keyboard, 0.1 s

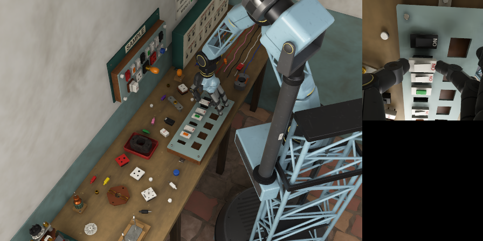R 122 1473 1341, 0 100 0, 89 0 -46, 41, tips 0 -34 175, 30 97 176, 0 31 178, -30 94 176. Camera 2347, 1 77 64, 100 -1 0

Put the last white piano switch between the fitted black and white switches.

> f3 s1 x15
